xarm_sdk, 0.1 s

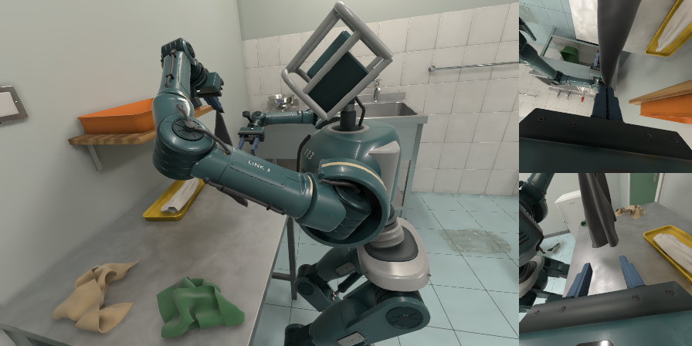R 408 -247 1000, 2 93 -37, 100 -1 2, 50. L 418 -64 1214, 0 -72 -69, 100 0 0, 2. Base. Camera 64 645 1330, 29 -86 -42, -96 -27 -10
right.set_servo_cartesian([408.0, -247.2, 1000.2, 177.3, -68.3, 91.8])
right.set_gripper_position(386)
left.set_servo_cartesian([418.3, -63.6, 1214.0, 179.8, 46.3, 89.6])
left.set_gripper_position(14)
base.move(0.0, 0.0, 0.0)

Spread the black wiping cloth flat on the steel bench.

right.set_servo_cartesian([408.0, -247.2, 999.9, 177.2, -68.2, 91.9])
left.set_servo_cartesian([419.1, -61.5, 1214.8, 180.7, 48.5, 88.7])
left.set_gripper_position(5)
